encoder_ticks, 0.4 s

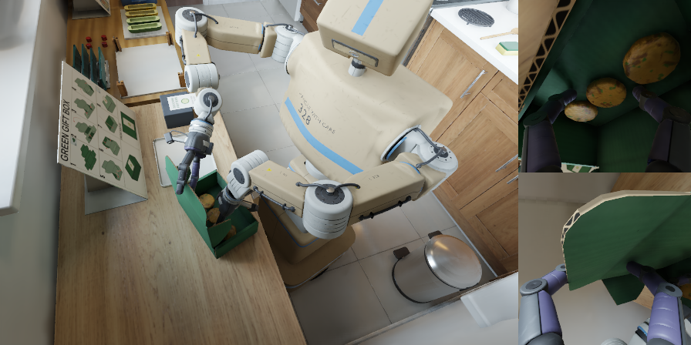R joints 106 32 -100 112 -24 -28 -67, 527 -14 989, 65 65 -40, -29 -28 -92, 62, tips 0 -41 146, 0 37 146. L joints 98 -2 -105 81 -61 -6 41, 444 -15 769, 23 -22 -95, 68 73 0, 76, tips 0 46 146, 0 -46 147. Torso joints 381. Base. Camera 616 365 1608, -37 -44 -82, -83 56 7
3249,2414,905,3324,1774,1735,1290,62,0,-41,146,0,37,146,3161,2022,850,2972,1356,1981,2513,76,0,46,146,0,-46,147,381,0,0,2048

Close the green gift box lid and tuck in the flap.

3191,2474,862,3382,1959,1701,986,46,0,-34,145,0,28,145,3154,2016,842,2964,1357,1977,2512,80,0,48,147,0,-49,148,380,0,0,2048
